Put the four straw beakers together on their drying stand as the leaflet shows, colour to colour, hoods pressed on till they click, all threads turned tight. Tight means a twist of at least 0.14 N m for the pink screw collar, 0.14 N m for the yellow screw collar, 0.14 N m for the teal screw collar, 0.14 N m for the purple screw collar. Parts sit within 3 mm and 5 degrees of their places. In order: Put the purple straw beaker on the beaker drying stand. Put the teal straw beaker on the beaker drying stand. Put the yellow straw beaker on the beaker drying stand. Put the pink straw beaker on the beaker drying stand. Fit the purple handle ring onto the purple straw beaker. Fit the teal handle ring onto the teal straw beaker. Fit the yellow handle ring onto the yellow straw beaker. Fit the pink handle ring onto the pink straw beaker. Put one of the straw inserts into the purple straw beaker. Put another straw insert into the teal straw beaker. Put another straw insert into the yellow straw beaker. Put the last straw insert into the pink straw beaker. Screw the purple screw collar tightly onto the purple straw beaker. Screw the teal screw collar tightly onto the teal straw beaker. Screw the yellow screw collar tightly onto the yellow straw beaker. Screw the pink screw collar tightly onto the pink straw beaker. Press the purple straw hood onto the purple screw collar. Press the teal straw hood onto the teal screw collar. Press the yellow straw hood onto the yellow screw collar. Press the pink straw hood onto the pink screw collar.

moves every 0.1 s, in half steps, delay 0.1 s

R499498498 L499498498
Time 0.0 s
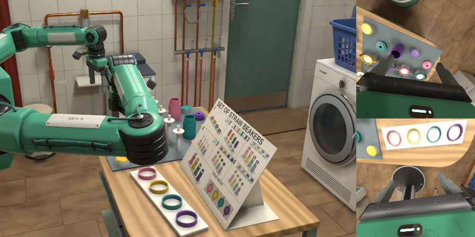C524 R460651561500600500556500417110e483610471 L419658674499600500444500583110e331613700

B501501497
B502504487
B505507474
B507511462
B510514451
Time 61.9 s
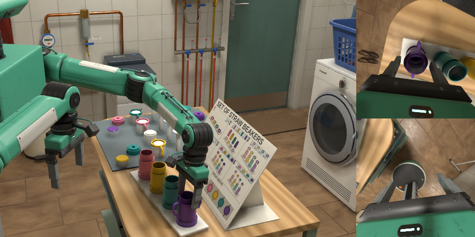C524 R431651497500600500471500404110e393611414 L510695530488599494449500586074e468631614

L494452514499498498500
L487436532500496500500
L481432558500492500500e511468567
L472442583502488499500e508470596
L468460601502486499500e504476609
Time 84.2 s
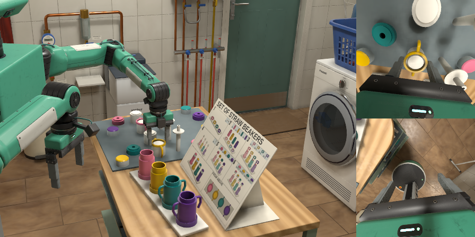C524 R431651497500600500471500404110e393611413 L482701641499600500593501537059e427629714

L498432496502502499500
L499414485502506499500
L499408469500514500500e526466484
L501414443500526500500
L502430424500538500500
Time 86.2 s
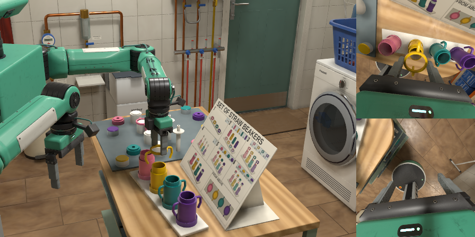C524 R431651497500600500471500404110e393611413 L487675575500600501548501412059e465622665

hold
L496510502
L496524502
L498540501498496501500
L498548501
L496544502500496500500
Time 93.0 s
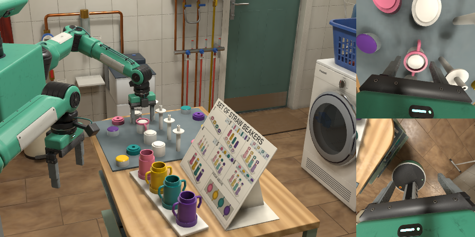C524 R431651498500600500471500404110e393611413 L462703692500600500593500537074e383620731

L497498499500500500460
L497498499500500500460
L497498499500500500460
L500498500500500500490
L500496500500500500490
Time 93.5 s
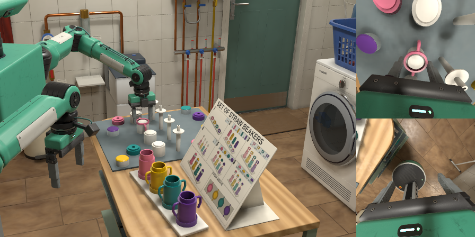C524 R431651498500600500471500404110e393611413 L462703692500600500593500537059e383620731

L499482498500500500490
L497464499
L497442499
L498430496
L500428482500506500500
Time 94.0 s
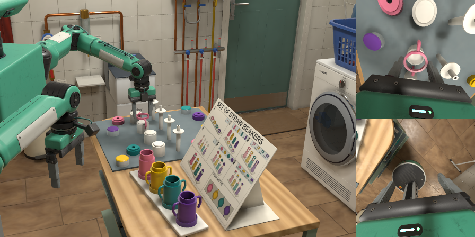C524 R431651498500600500471500404110e393611413 L462693692500600500593500537059e380619732

L503434462500512500500
L507442433500520500500
L509452407500528500500
L512464394500538500500
L511472390500544500500e590506482
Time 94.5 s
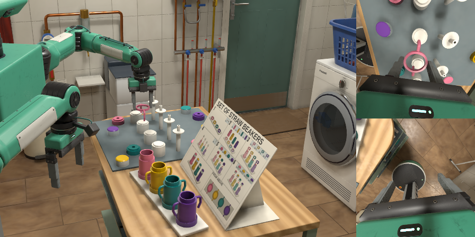C524 R431651498500600500471500404110e393611414 L465680674500600500599500517059e391620730

L512478387500550500500e596502476
L512480387500556500500e602500466
L512484387500560500500e602504462
L511484385500564500500e604502453
L511486388500564500500e604502444
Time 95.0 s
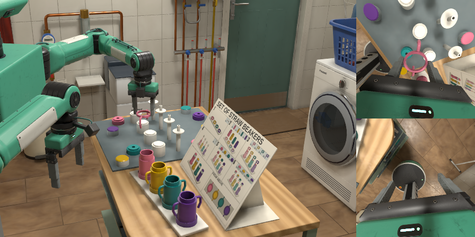C524 R431651497500600500471500404110e393611414 L468675644500600501594500466059e416621721

L513486389500564500500e600500442
L514484386500560500500
L513484389500554500500
L511486388497548499500
L511492388497542499500
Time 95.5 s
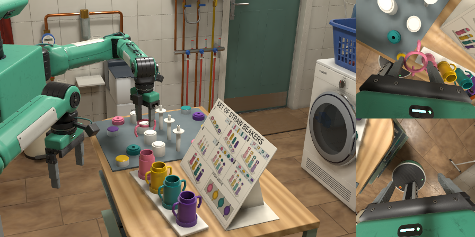C524 R431651497500600500471500404110e393612414 L472672615500600501565501424059e441621703

L511500401499532498500e570500419
L509510418500526500500e555504430
L506518447500516500500e535504452
L501522472499508498500e516512475
Re503504501 L499514494e505510493
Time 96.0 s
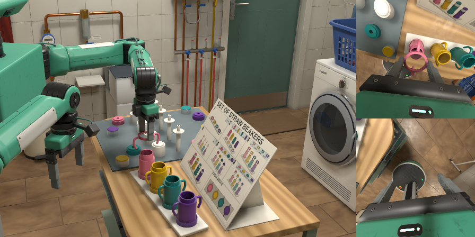C524 R431651497500600500471500404110e392611413 L474675597500600501548501412059e454622687

hold
hold
hold
hold
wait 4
L498510501
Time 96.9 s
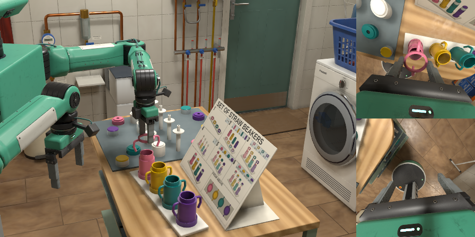C524 R431651497500600500471500404110e393611413 L474675597500600500548500412059e454622687

L496524502
L496540502500498500500
L498548501500496500500
L498546501
L498534501500498500500
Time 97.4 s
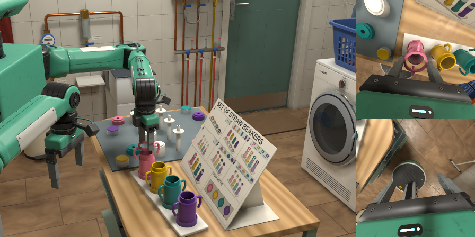C524 R431651497500600500471500404110e393611413 L474684597500600500550500413059e454626687

L498524501
L498518501
L498516501
L498514501
L498516501
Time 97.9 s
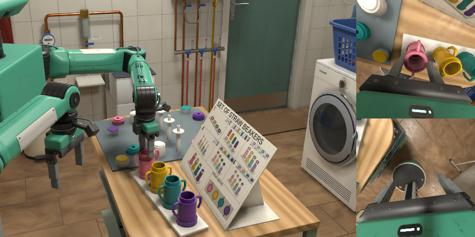C524 R431651497500600500471500404110e393611413 L474691597500600500550500413059e453630687

L498516501
L498514501
L498512501
hold
L498502501
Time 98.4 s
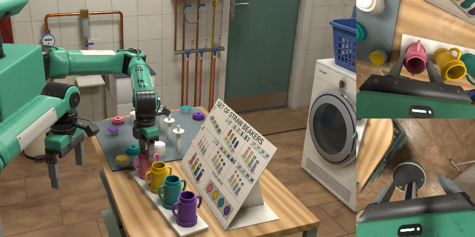C524 R431651497500600500471500404110e393611413 L474694596500600500550500413059e453632687

hold
hold
L498498501
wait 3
L498498501500500500515
hold
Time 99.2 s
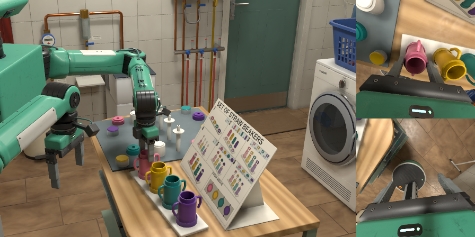C524 R431651497500600500471500404110e393611413 L474694596500600501550500413061e453632687

hold
hold
L498494501
L498482501
L502466508
L509454525
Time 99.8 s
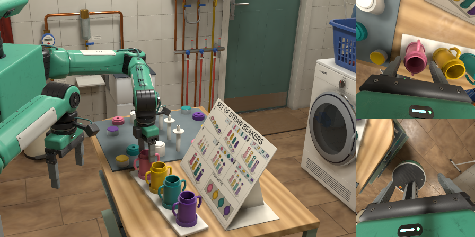C524 R431651497500600500471500404110e393611413 L474693596500600500550500413074e453631687

L520452546
L535456570
L544464587
L548470594
L548474594e459480547
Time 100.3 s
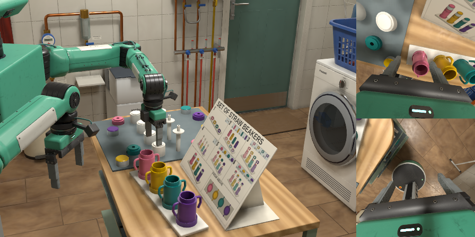C524 R431651497500600500471500404110e392611413 L481682610500600500550500413074e447626696

L549476596
L549478596
L551478595
L547486593
L541496580
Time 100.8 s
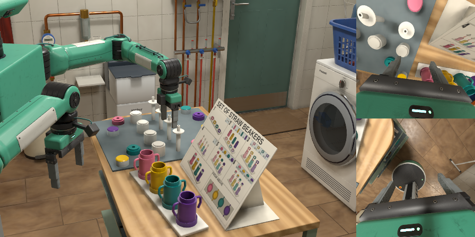C524 R431651497500600500471500404110e392611413 L495676634500600500550500413074e436622707

L531508563
L520516537
L508516516
L501510506
hold
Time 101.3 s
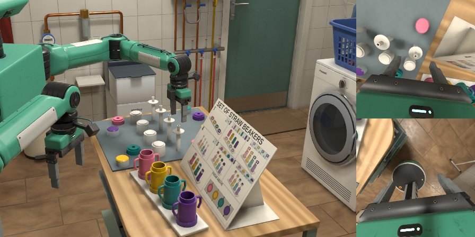C524 R431651497500600500471500404110e393611413 L502679648500600500550500413074e433623710

hold
hold
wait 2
L498498496
hold
hold
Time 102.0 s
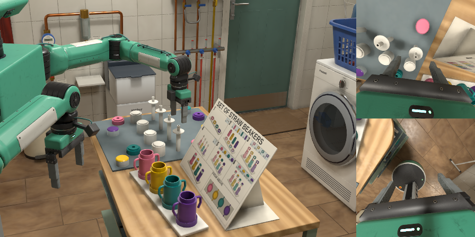C524 R431651497500600500471500404110e393611413 L502679648500600500550500413074e433623710

hold
L498506501500500500460
L498516501e500502500
L498532501e500504500
L498538501
L497540499
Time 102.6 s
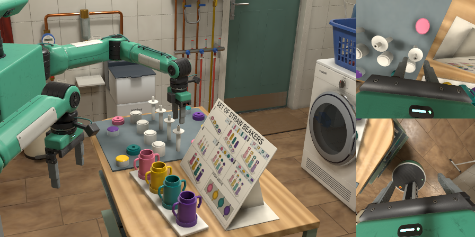C524 R431651497500600500471500404110e393611413 L502684648500600501550501413034e433624710

L499532498
L498524501
L498516501
hold
hold
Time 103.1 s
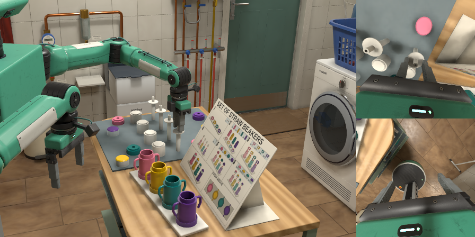C524 R431651497500600500471500404110e393611413 L502691648500600501550501413034e433627710

hold
L498498501500500500466
hold
hold
hold
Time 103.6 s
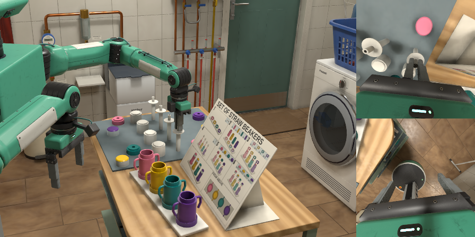C524 R431651497500600500471500404110e393611413 L502691648500600501550501413011e433627710

L497498499
hold
L497490499
L498472501
L498450501
L497434499
L497424499
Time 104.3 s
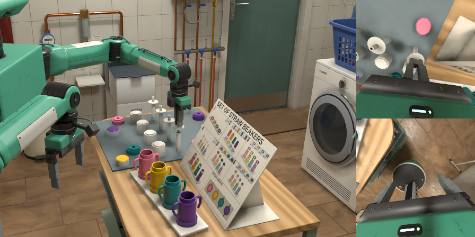C524 R431651497500600500471500404110e393611413 L502682649500600500550500413011e433624710

L497422499
L497418495e507470496
L497416486e514466488
L501418463e528468476
L503426433
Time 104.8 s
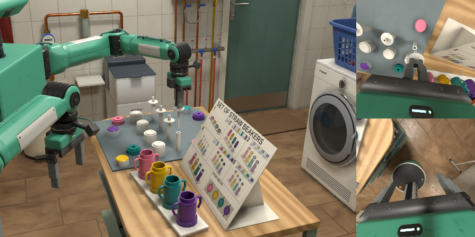C524 R431651497500600500471500404110e393611413 L502664647500600500550500414011e433618710

L504442410
L504456393500502500500
L505470386
L505480386e562484424
L506486384e559482419
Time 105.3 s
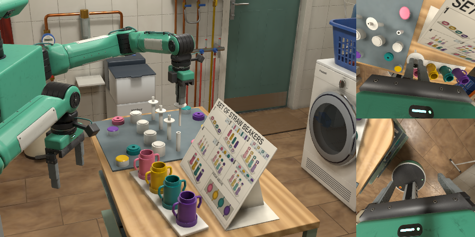C524 R431651497500600500471500404110e393611414 L504651618499600501549501413011e450612692

L507492385
L504496384
L504498384
L506502384499502498500
L507504385e537494403
